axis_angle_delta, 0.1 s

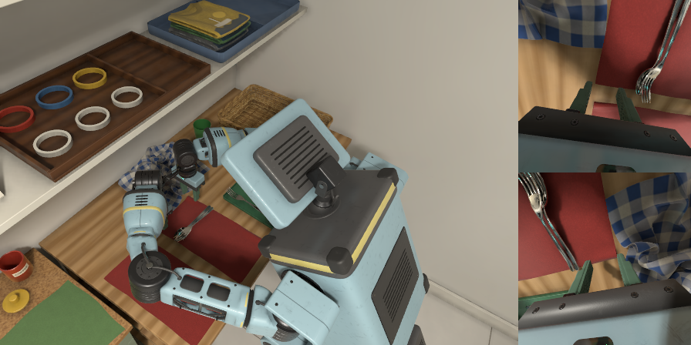R 610 10 847, -1 0 -100, 100 -1 -1, 45. L 615 166 847, 0 0 -100, -100 0 0, 44. Base. Camera 11 573 1867, 33 -58 -74, -83 -56 7

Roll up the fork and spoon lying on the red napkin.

right position: 0.3 0.3 -1.1; rotation: -0.10 0.99 -0.02 1.1; gripper: 4.2
left position: 0.2 -0.3 -1.1; rotation: -0.18 0.98 0.01 1.2; gripper: 4.1
